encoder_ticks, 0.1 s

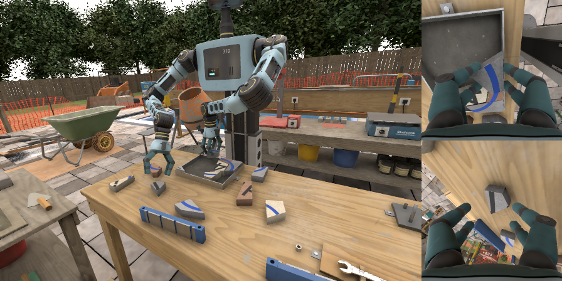R joints 39 40 -75 101 25 -59 -85, 489 -117 83, 47 13 -87, -81 46 -37, 67, tips 19 -42 131, 19 42 131, -19 42 131, -19 -41 131. L joints 60 6 -115 111 -130 78 -70, 195 -35 78, 0 -1 -100, -99 10 0, 32, tips 19 23 129, 19 -26 130, -19 -23 130, -19 27 130. Torso joints 839. Base. Camera 943 489 458, -77 -54 -33, -55 83 -7
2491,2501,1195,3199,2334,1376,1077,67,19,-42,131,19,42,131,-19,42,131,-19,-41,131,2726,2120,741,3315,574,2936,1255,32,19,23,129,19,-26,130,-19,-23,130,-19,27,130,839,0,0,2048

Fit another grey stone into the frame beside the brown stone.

2492,2501,1195,3199,2334,1376,1077,68,19,-42,131,19,42,131,-19,42,131,-19,-41,131,2722,2115,736,3307,571,2934,1254,18,19,-1,118,19,16,107,-19,18,106,-19,-18,105,839,0,0,2048
